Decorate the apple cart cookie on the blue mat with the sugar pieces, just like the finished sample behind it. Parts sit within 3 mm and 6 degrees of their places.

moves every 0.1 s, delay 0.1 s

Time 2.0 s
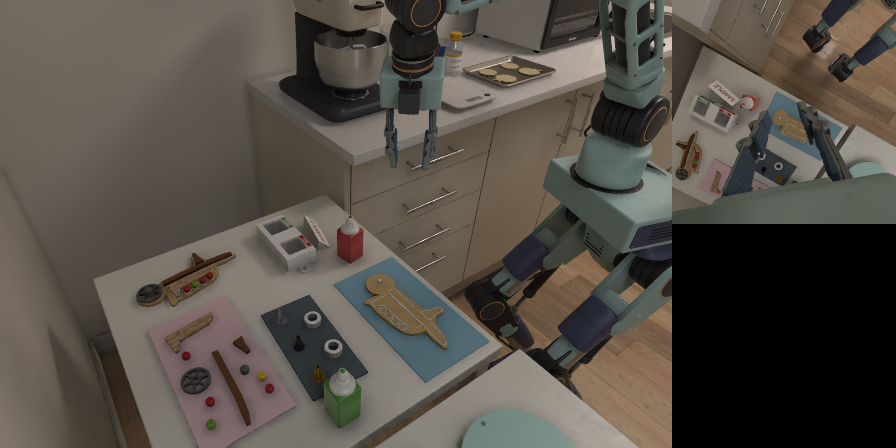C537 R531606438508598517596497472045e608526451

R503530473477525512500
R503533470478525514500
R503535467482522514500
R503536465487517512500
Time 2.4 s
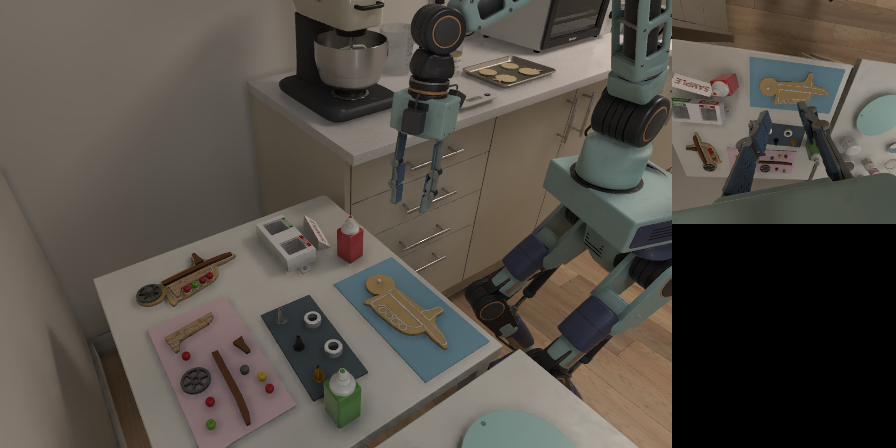C537 R531620425490598485580499440045e617520458

R502532470491511508500
R502521480496505504500
R502510489499501502500
R501504495
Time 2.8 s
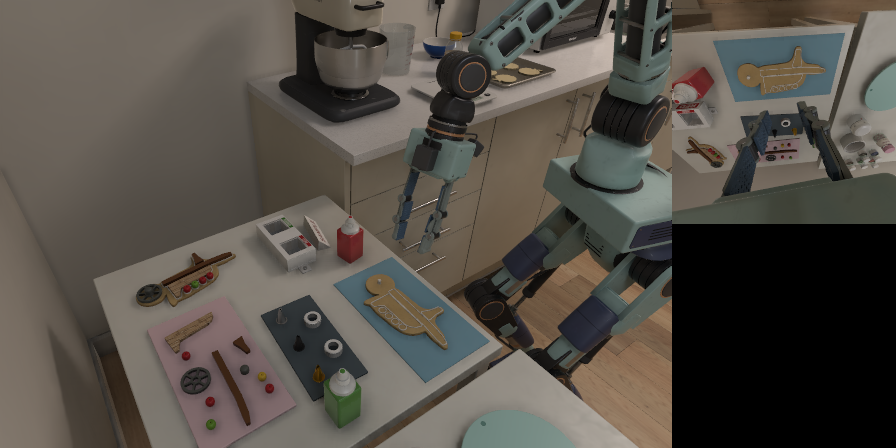C537 R531631414477595477570500429045e619520456

hold
hold
hold
B504500500
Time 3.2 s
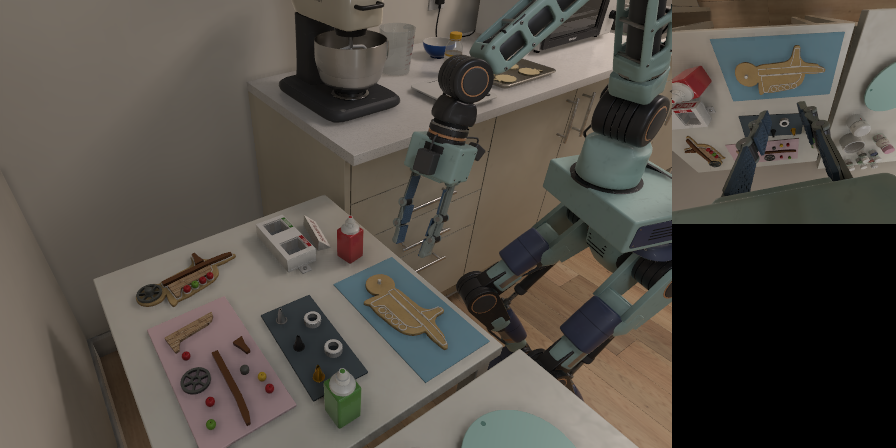C537 R531632414477595477571500429045e619520456

B514499500
B528497500
B540496500
R499501500 B551495500
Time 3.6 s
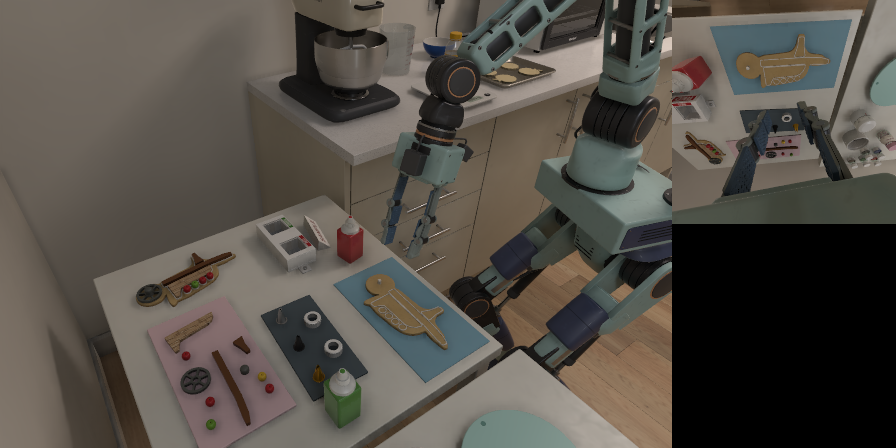C537 R524632412477595477571500429045e613520455

B558495500
B561495500
B561495500
B556495500
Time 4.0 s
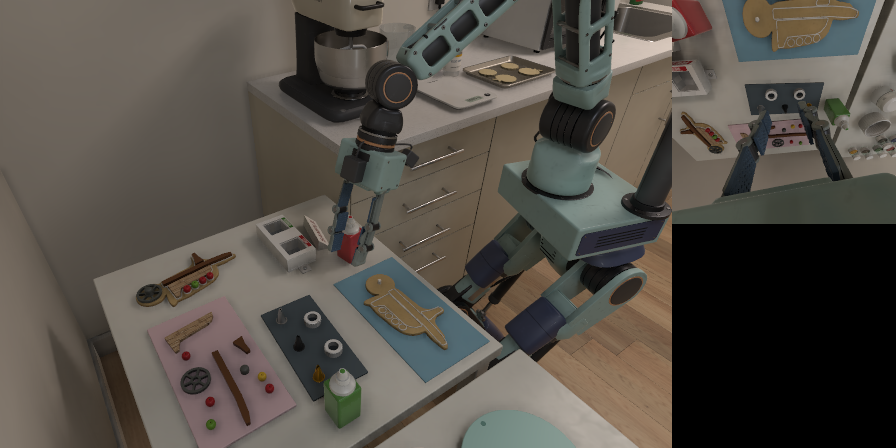C537 R498632408477595477571500429045e589520451

B549495500
B539496500
B528498500
B514499500
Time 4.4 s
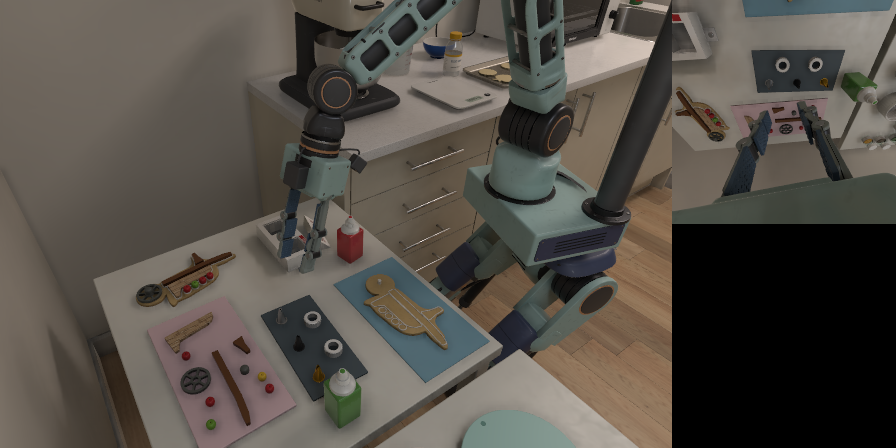C537 R478632404477595477571500429045e567520447

hold
hold
hold
hold
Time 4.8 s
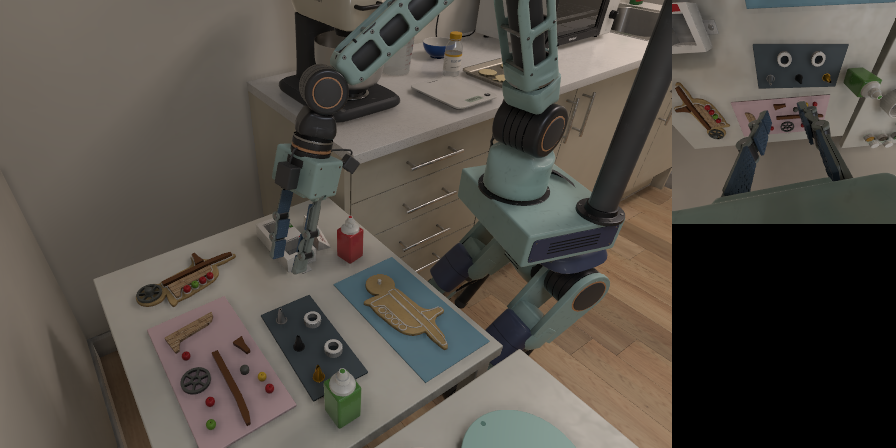C537 R477632404477595477571500429045e564520446

hold
R499501499
R495506497
R489512493
R479523486
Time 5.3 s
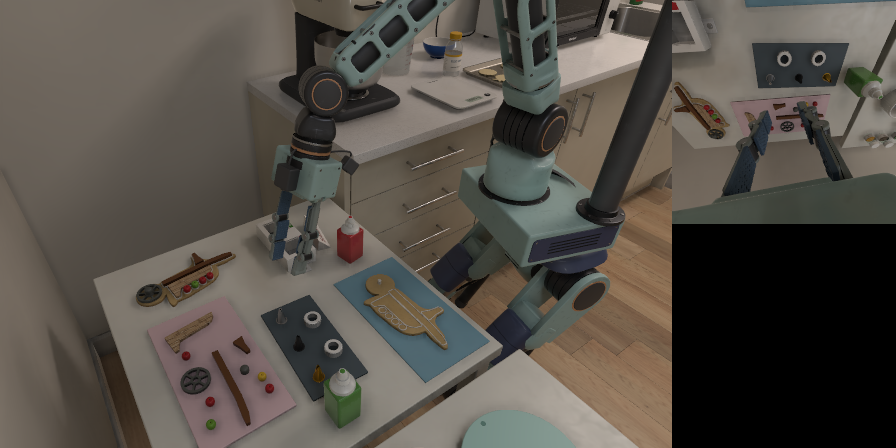C537 R476633404477595477571500429045e563521445

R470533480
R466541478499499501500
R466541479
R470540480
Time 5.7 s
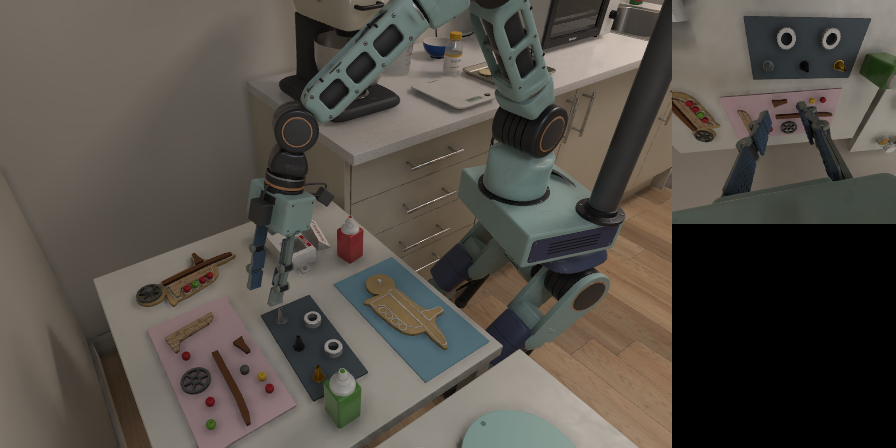C537 R464646396477595477571500430045e549530438

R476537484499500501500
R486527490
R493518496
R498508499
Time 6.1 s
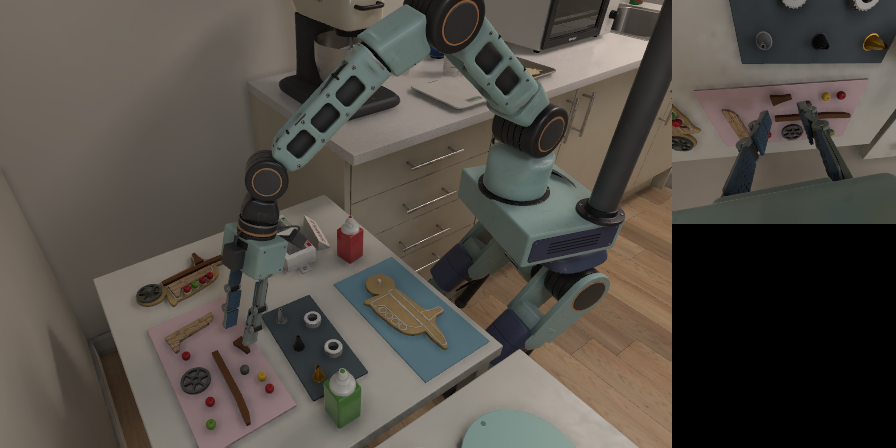C537 R454662390477594476571500430045e536543432

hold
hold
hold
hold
